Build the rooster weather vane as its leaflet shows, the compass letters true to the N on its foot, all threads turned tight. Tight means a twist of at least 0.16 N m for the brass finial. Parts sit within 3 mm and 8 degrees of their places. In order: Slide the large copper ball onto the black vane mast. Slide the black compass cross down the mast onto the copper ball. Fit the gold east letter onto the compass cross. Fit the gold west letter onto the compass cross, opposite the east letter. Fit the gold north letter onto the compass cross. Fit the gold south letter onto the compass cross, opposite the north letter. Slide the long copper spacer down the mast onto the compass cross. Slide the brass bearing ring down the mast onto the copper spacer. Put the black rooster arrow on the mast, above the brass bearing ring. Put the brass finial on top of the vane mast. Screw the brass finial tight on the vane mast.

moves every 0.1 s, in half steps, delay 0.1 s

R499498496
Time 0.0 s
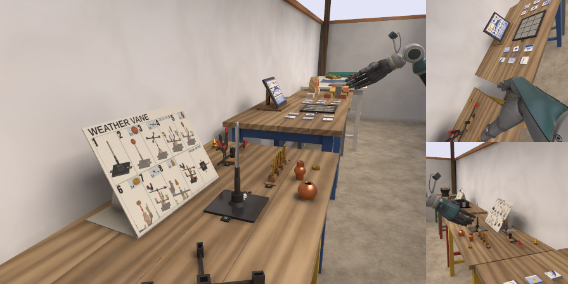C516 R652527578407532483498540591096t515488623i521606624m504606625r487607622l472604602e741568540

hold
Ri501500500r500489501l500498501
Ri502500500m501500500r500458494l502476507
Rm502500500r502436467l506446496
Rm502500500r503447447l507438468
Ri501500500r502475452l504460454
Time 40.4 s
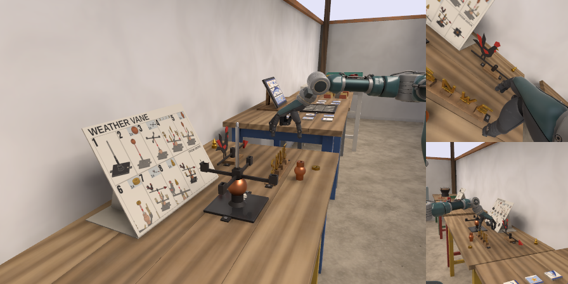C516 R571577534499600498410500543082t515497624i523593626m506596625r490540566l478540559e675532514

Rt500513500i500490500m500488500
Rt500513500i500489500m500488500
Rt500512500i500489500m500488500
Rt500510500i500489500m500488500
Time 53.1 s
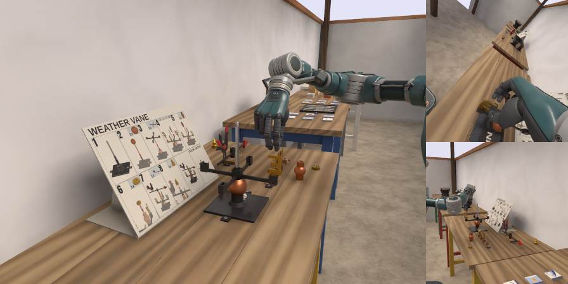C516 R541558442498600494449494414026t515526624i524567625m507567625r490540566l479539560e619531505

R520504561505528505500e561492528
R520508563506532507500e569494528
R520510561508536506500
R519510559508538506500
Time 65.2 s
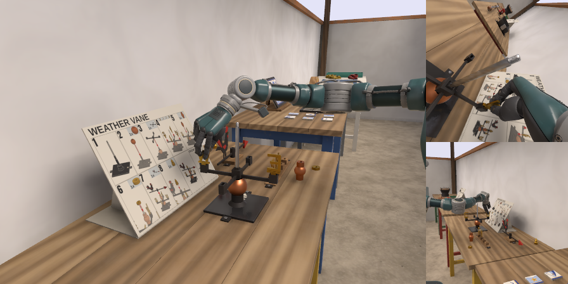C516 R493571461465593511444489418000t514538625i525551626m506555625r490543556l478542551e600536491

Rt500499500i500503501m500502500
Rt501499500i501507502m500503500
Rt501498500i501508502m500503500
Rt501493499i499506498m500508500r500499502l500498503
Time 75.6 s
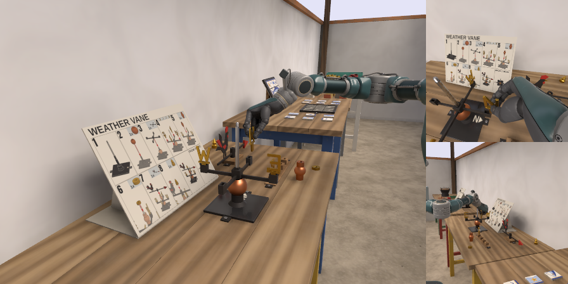C516 R532563481470579447414502552000t515539624i524553625m506554625r490543556l478542551e647533515

R490508476504498507500
R491512482504498507500
R498514490
R499514494
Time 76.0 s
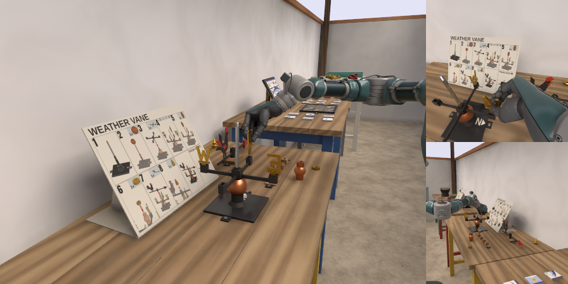C516 R529564477467579448414497551000t515539624i524553625m506554625r490543556l478542551e645535514

R500514498
R500514498
R501514498
R501516498
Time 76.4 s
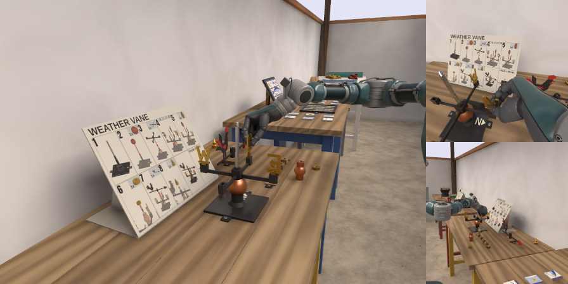C516 R529568477467579448414497550000t515539624i524553625m506554625r490543556l478542551e645537514

R500518498e500502500
R500516498
R500510498
R501508496
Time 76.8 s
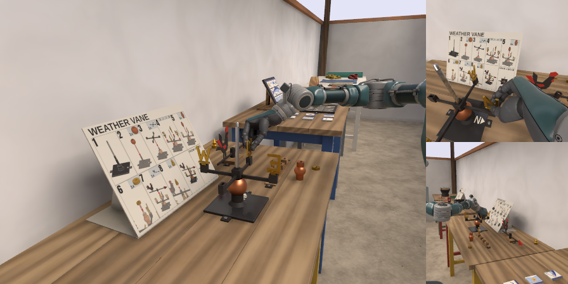C516 R529571477467579448414497550000t515539624i524553625m506554625r490543556l478542551e645538514

hold
R501502496
hold
hold
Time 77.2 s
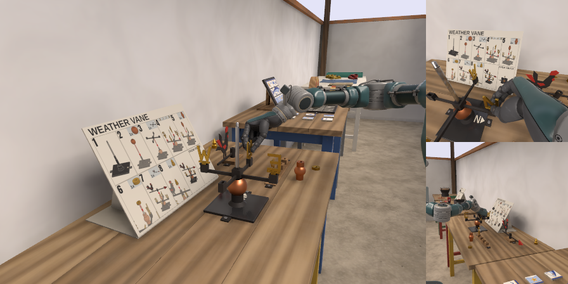C516 R529573477467579448414497550000t515539624i524553625m506554625r490543556l478542551e645538514

R500498498
hold
hold
hold
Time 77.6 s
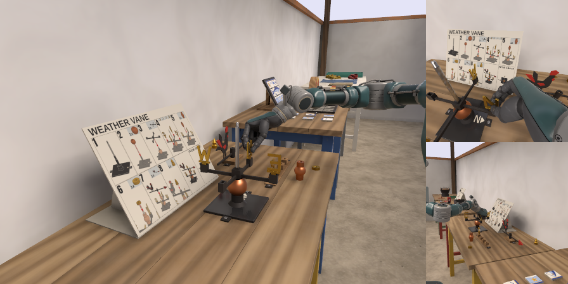C516 R529573477467579448414497550000t515539624i524553625m506554625r490543556l478542551e645538514

Rt501506498i499497499m500496498
Rt501500500i500499500m500499500
Rt500499500i500501500m500501500
Rt500499500i500502500m500502500
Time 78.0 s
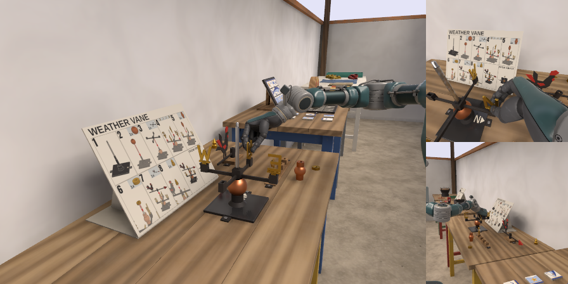C516 R529573477467579448414497550001t515538624i524553625m507554625r490543556l478542551e645538514

Rt500499500i500503500m500503500
Rt500498500i500503500m500503500
Rt500492500i500509500m500509500r500499504l500499503
Rt500490500i500511500m500511500
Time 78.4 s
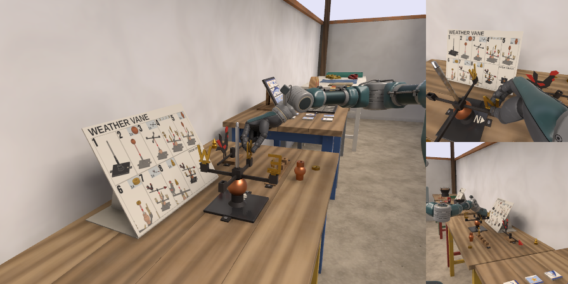C516 R529572477467579448414497550005t515536624i524556625m507557625r490543556l478542551e645538514

Rt500492500r500498507l501498506
Rl500499503
Rr500500503l500500503
Rr500500502l500500502
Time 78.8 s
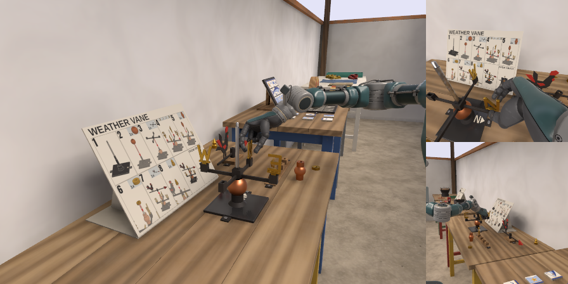C516 R529572477467579448414497550025t515527624i524567625m507567625r490541562l478540556e645538514

Rr500500502
hold
R502494500r500500502l500500501
R505488505r500499501
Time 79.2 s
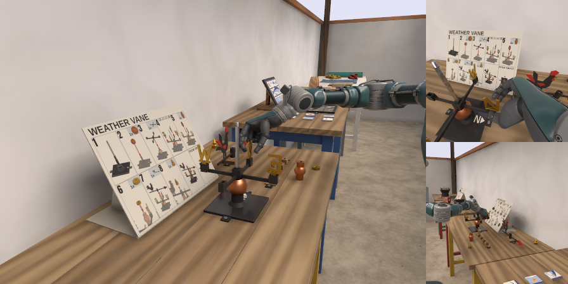C516 R529573477467579448414497550026t515526624i524567625m507567625r490541565l478540558e645538514

R509478510
R515468519l501499501
R516464521
R513468517
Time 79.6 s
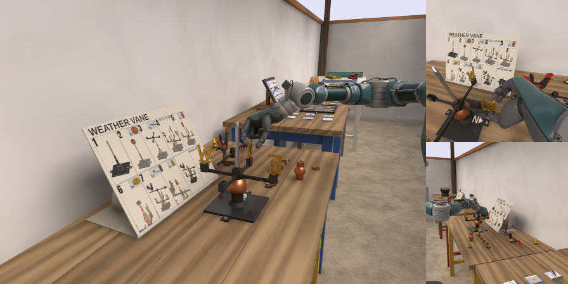C516 R531568480467579448414497551026t515526624i524567625m507567625r490540566l478540559e648536514

R507482521503498497500
R504494532507498494500
R501504545512496491500
R500514558520496489500
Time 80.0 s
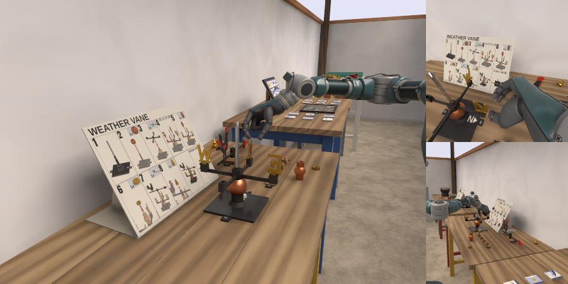C516 R533564486469581450413497550026t515526624i524567625m507567625r490540566l479539559e650533515

R500520564523496486500
R499524562523496486500
R499522552520496489500
R499516537513498493500e494490500
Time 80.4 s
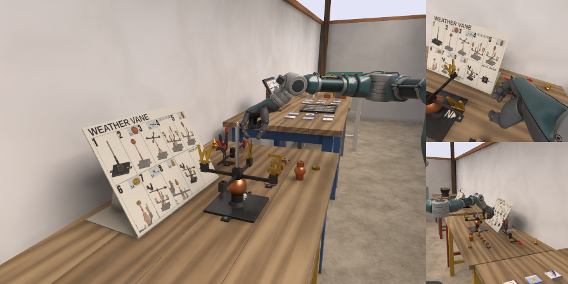C516 R534569500478590462411498546026t515526624i524567625m507567625r490540566l479539559e648531515

R500508523507500496500e494494500
Re496502499
hold
hold
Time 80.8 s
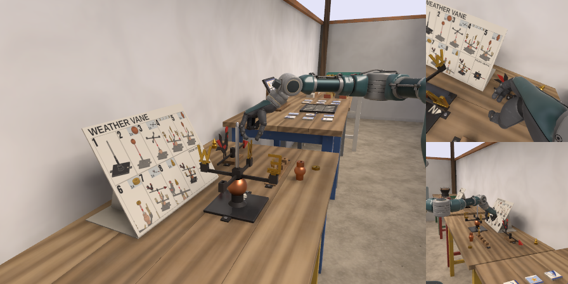C516 R534571507482593467411499545026t515526624i524567625m507567625r490540566l479539559e647530515

hold
hold
hold
R501500496
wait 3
B496501500
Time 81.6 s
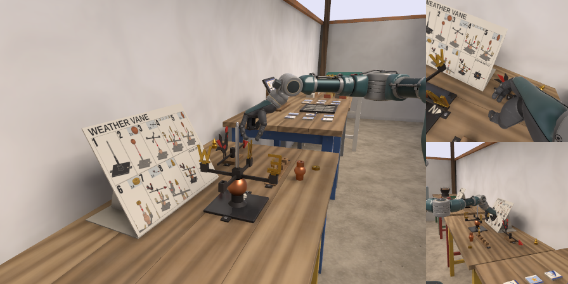C516 R534571506482593468411499545026t515526624i524567625m507567625r490540566l479539559e647530515

B485505499
B470509498
B456513497
B448515497
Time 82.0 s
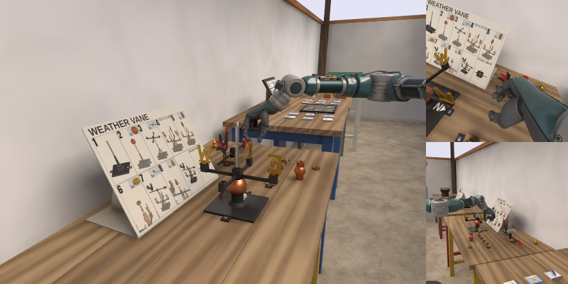C516 R537572502482593467411499546026t515526624i524567625m507567625r490540566l479539559e650530509

R501498496 B447515497
B453514497
B465511498
B480506499
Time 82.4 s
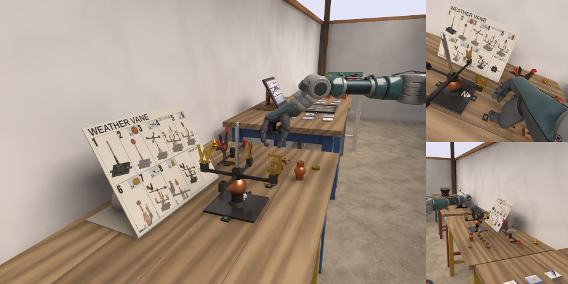C516 R550571481482593468411498546026t515526624i524567625m507567625r490540566l479539559e662530489

hold
hold
hold
hold
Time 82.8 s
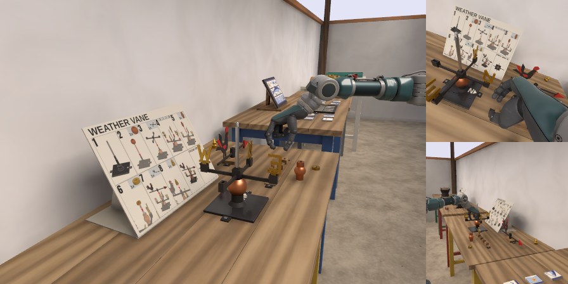C516 R552572477482593468412499547026t515526624i524567625m507567625r490540566l479539559e665531484

hold
hold
hold
hold
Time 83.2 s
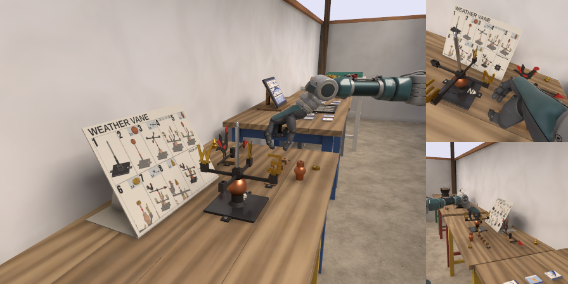C516 R552571477482593468412499547026t515526624i524567625m507567625r490540566l479539559e665530484

hold
hold
R500502508504500499500
R499504521505498497500
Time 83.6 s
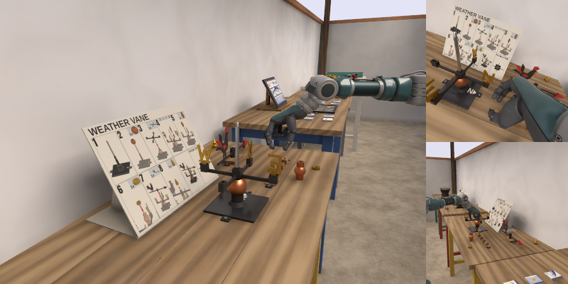C516 R552571478482593468412499547026t515526624i524567625m507567625r490540566l479539559e665530484

R499508533511498493500
R499512544516498491500
R500512548518496491500
R500512548518496491500
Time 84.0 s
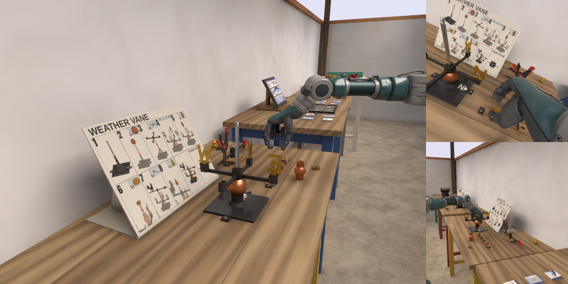C516 R552574486487596476411499545026t515526624i524567625m507567625r490540566l479539559e663530484

R500510537514498492500
R498506525509498495500
R499502513
hold
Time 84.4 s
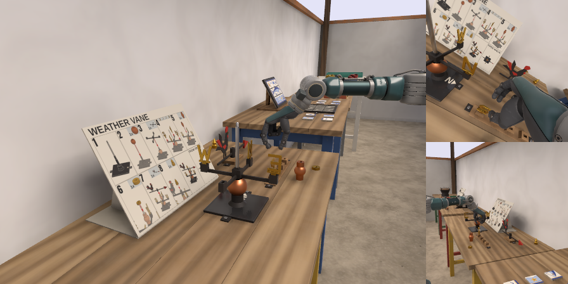C516 R552576495492598484410500543026t515526624i524567625m507567625r490540566l479539559e660529483

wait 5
R499498498
R500498500
hold
hold
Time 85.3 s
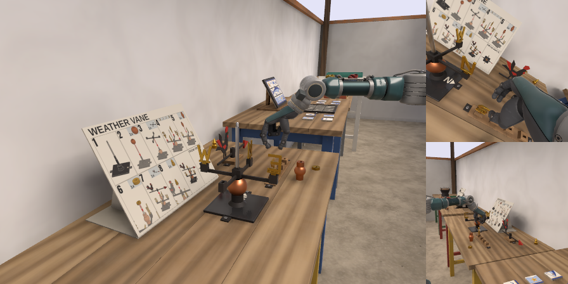C516 R552576495492598484410500543026t515526624i524567625m507567625r490540566l479539559e660529483

hold
R500512494
R499528490500502500500
R497544488
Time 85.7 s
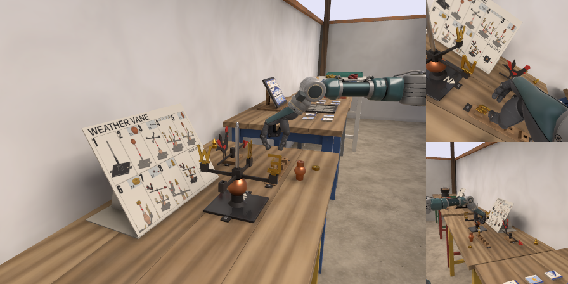C516 R552578495492598484410500543026t515526624i524567625m507567625r490540566l479539559e660530483

R495552489e495518497
R495548489
R497536490
R498526492
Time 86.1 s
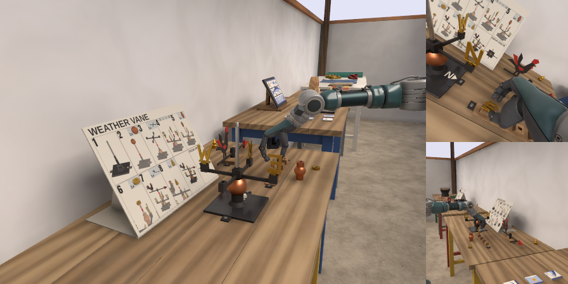C516 R551589493492598484410500544026t515526624i524567625m507567625r490540566l479539559e659534483

R498520494
R499510496
R501502498498500501500
R501498498
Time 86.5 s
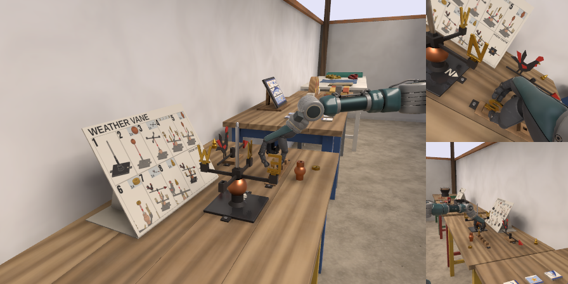C516 R551592492492598484410500544026t515526624i524567625m507567625r490540566l479539559e659536483

hold
hold
Rt500505500i500495500m500495500
hold
Ri500495500m500495500
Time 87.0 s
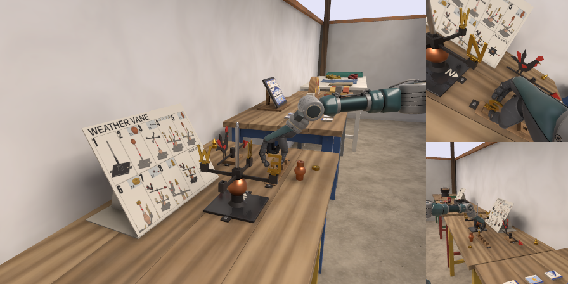C516 R551592492492598483410500544022t515528624i524565626m507565626r490540566l479539559e659536483

Rt500504500i500494500m500494500
Rt500504500i500495500m500494500
Rt500504500i500494500m500494500
Rt500504500i499494500m500494500
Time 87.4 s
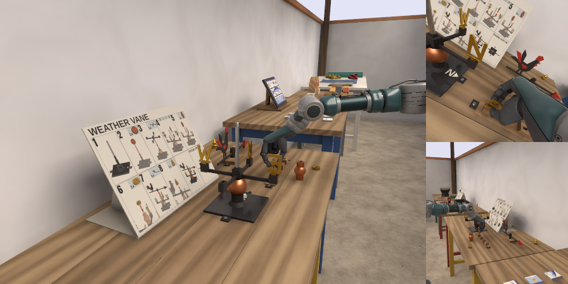C516 R551592492492598483410500544010t515534624i524558626m507558626r490540566l479539559e659536483

Rt500504500i499494500m500494500
Rt500504500i500494500m500494500
Rt500501500i500497499m500498499
Rt500506498i499497498m499497498
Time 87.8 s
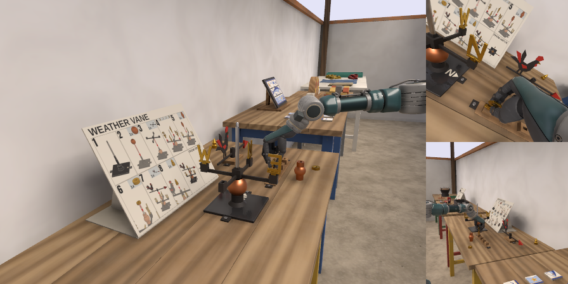C516 R551592492492598483410500544002t515536625i524553626m507553626r490540566l479539559e659536483

Rt501511496i498495497m499495497r500500497l500500498
Rt501515494i498495497m499493496l501500497
Ri499495497r500500497
R501494498i499495497r500500497l501501497
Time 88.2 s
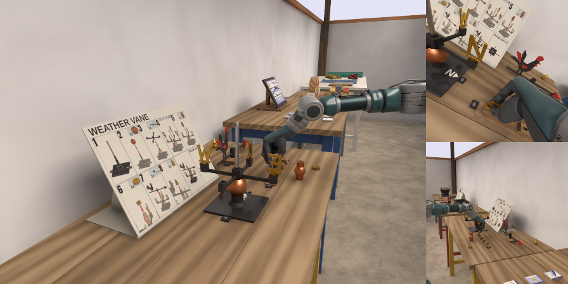C516 R551592492492598483410500544000t515537624i523551626m506552625r490540563l479539557e659536483

R501486498i499495497m499495497r500500497
R501472498i499495497l500500498
R501458496i499495497r500500497l500500498
R501454496
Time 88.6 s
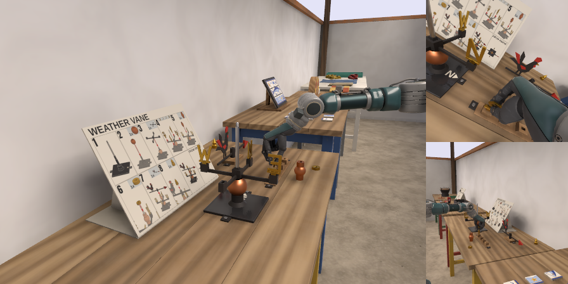C516 R551589492492598483410500544000t515537624i523550626m506552625r490540560l479540555e659535483

R499454498502500499500
R498456492i499497498r500501498l500501498
R495458481
R490454461e489478499
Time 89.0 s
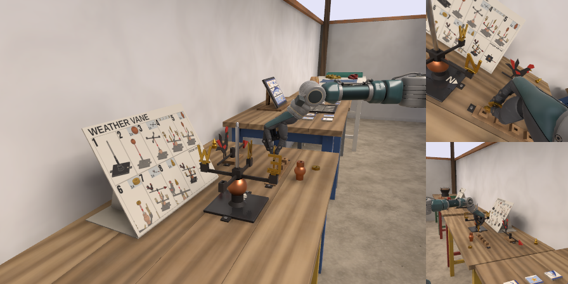C516 R551579492492598484410500544000t514536624i523550625m506552625r491540558l479540552e659531483

R484444442t503514496i499497498r499501499l500501499e485468498
R481438429e478466496
R477436421e473470493
R474432418500502500500t503515495i499497498m500495498r500502499e464464489
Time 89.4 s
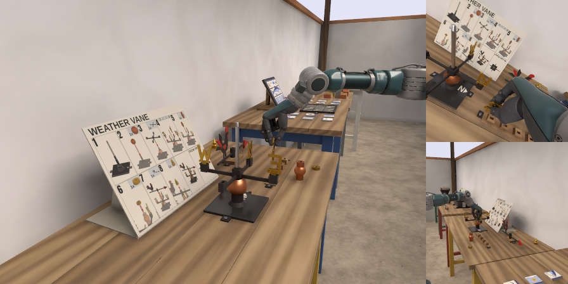C516 R547567479492598484410500544000t514536624i523550625m506552625r490541557l478542551e656525483

R471436417e461462486
R468438413
R466442412501500502500
R462446411
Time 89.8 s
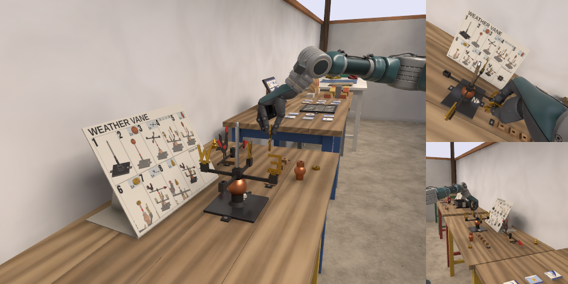C516 R540554461492598484410500544000t514537624i523550625m506552625r490543556l478542551e647517480

R455454411
R446468413e428472457
R436484416501502502500e427476451
R428508424
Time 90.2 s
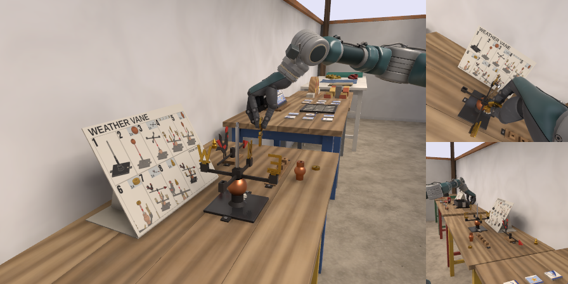C516 R529545443491598483410499544000t514537624i523550625m506552625r490543556l478542551e634510472

R423532438
R425548454501500502500
R433550466
R448546477
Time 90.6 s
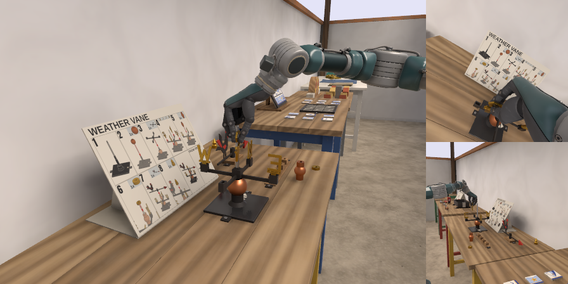C516 R513553430491598483411499545000t514537624i523550625m506552625r490543556l478542551e618512460

R465536485
R480520493
R493508498
hold
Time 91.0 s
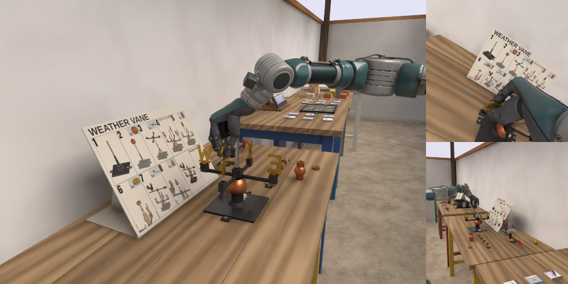C516 R506559428490598484411499545000t514537624i523550625m506552625r490543556l478542551e611517454

hold
hold
R501498498
Rt504515494i500497497
hold
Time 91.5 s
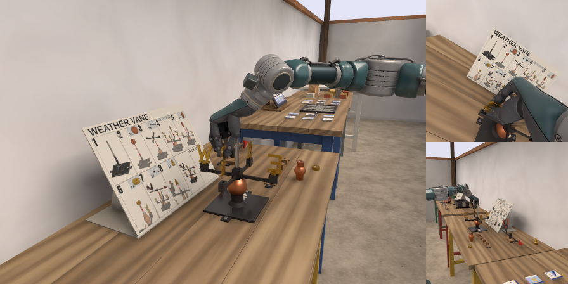C516 R506560428490598484411498545000t514537624i523550625m506552625r490543556l478542551e611517454

hold
Rt502512496i498492497
hold
hold
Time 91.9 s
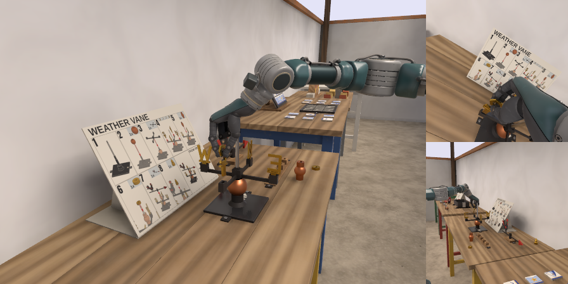C516 R506560428490598484411498545000t516539623i525553625m506553626r490543556l478542551e611517454

hold
hold
hold
hold
R501504496505500503500
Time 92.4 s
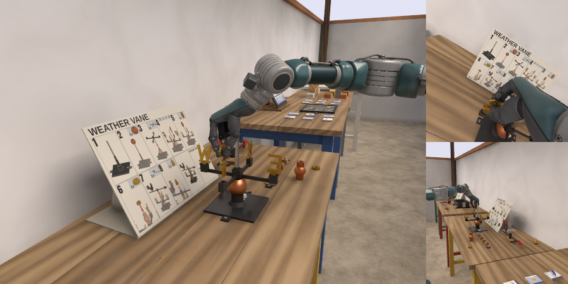C516 R506559428490598484411498545000t516538624i524552626m506553626r490543556l478542551e611517454

R500508492510498506500
R500512492512498505500e499498498
R502514493512498505500e502494499
R501514498e502502501
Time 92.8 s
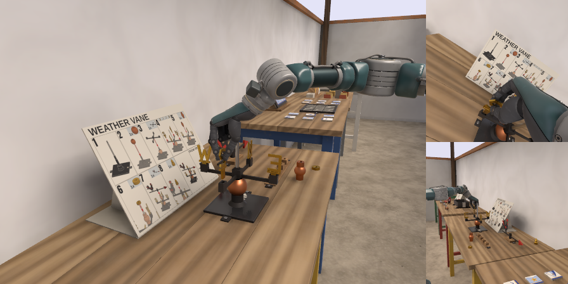C516 R505562427487599490411492544000t516538624i524552626m506553626r490543556l478542551e611517453

R502514499502500501500
R502514499
R501516498
R501516498
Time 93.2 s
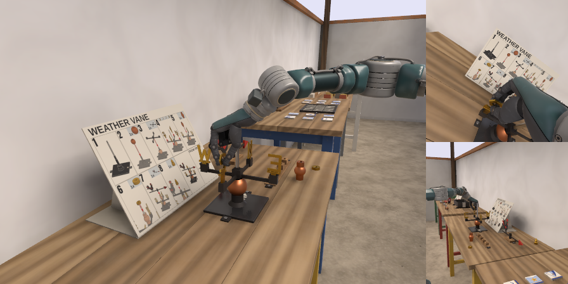C516 R506565427486599492411491544000t516538624i524552626m506553626r490543556l478542551e611518454

R501516498
R499518498
R499518498
R501514498
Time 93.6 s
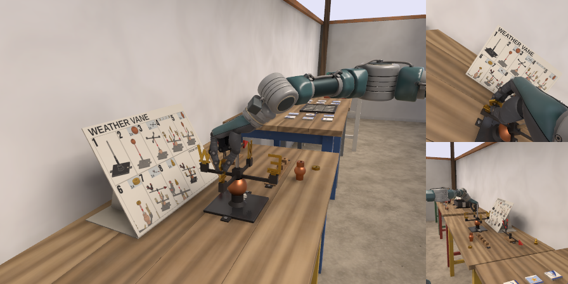C516 R505569427486599492411491544000t516538624i524552626m506553626r490543556l478542551e611520454

R501508498
hold
hold
hold
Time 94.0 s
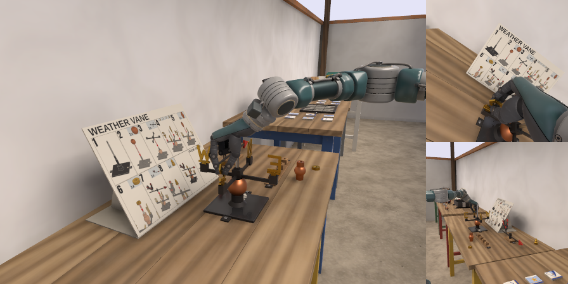C516 R505571427486599492411491544000t516538624i524552626m506553626r490543556l478542551e611521454

R501496498
R501494498
R501494498
hold
